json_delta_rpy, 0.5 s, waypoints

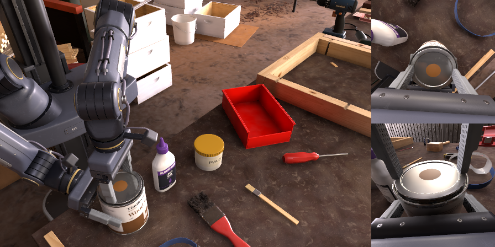R 557 -154 62, 82 48 -31, 50 -87 0, 105. L 552 -156 133, 1 0 -100, 50 -87 0, 82. Camera 973 -369 663, -54 56 -63, 73 69 -2

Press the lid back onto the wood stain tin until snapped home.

{"right": {"position": {"x": -0.2, "y": -0.4, "z": -0.1}, "grip": 1.00}, "left": {"position": {"x": 0.9, "y": 0.7, "z": 0.8}, "rotation": {"roll": 0.1, "pitch": 0.3, "yaw": 0.0}}}
